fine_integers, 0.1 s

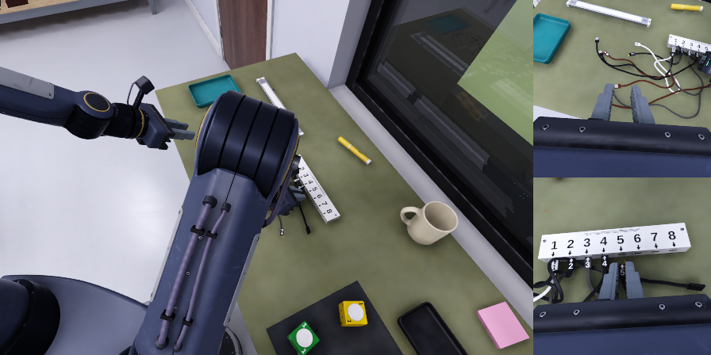R 559 -266 21, 50 -50 -70, -71 -71 0, 9. L 558 43 155, 62 -41 -67, -55 -83 1, 24. Camera 164 -292 702, 52 16 -84, 33 -94 3
55926,-26564,2087,24544,-10115,10231,903,55752,4301,15549,25577,-7677,11341,2391

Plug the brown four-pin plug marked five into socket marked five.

55926,-26586,2046,24548,-10111,10229,2,55779,4330,15466,25580,-7673,11340,2391
